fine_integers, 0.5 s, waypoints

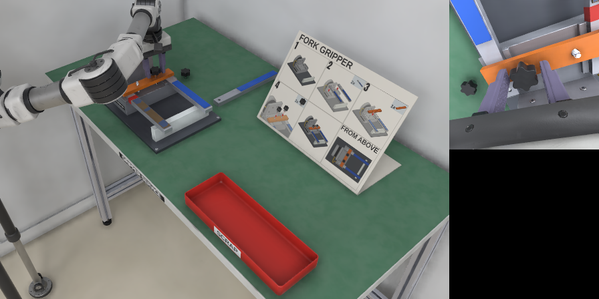R 729 136 97, 0 0 -100, -98 -20 0, 43. Base. Camera 438 -1140 949, 28 68 -68, 92 -38 0
72936,13569,9695,24329,-19868,-24,4268,0,0,0

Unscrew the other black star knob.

72956,13524,9620,24351,-19838,-23,0,-31,-34,-1
